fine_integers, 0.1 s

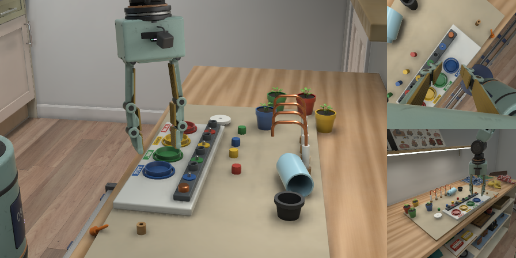R 458 -191 964, 2 -14 -99, -99 -16 0, 64. Base. Camera 348 -1257 1412, 16 91 -37, 98 -17 -1
45780,-19070,96374,23165,-19815,1656,6423,0,0,0

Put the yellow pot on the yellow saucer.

46818,-18572,101530,23308,-19608,1711,6422,-3,-13,0
